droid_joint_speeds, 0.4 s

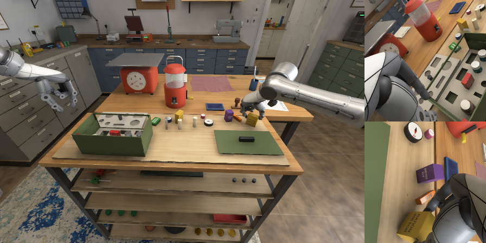R joints 72 62 -63 97 74 -67 -9, 741 -295 899, 13 -39 -91, 59 77 -24, 28, tips 13 19 134, 17 79 135, 7 47 78, -11 43 69. L joints 46 96 -22 119 101 -67 13, 560 407 1045, 0 0 -100, -88 47 0, 10, tips 15 -32 134, 16 -70 136, 7 -47 80, -11 -44 71. Torso joints 579. Base. Head 3 36. Camera 143 5 1299, 81 4 -59, 5 -100 0

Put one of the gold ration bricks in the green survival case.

[0.06, 0.01, 0.02, 0.01, 0.05, -0.05, -0.02, 0.89, 0.000, 0.006, -0.001, -0.001, -0.006, -0.002, 0.000, 0.000, -0.006, 0.000, 0.000, -0.007, -0.05, 0.01, -0.01, 0.02, -0.02, 0.05, 0.00, 0.91, 0.000, 0.000, 0.000, 0.000, 0.000, 0.000, 0.000, 0.000, 0.000, 0.000, 0.000, 0.000, 0.019, 0.000, 0.000, 0.000, 0.00, 0.00]
